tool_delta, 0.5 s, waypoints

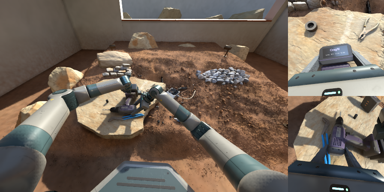R -82 583 483, -61 79 9, 4 -9 100, 67. L -109 582 694, 8 82 56, 100 -6 -5, 106. Camera 818, 0 67 74, 100 0 0

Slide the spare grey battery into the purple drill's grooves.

R500500499500500499490 L487499490500499501490
